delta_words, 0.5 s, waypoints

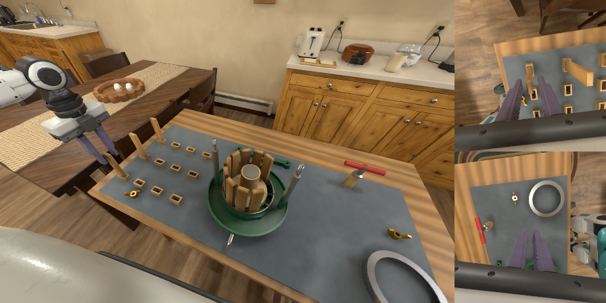R 406 207 118, 0 100 0, -62 0 -79, 12. L -395 385 352, 0 100 -1, 39 0 92, 32. Base. Head 17 46. Camera 520, 0 72 70, 100 0 0

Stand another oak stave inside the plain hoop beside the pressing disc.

R right 0 L down 9 tipaway 0 close 32
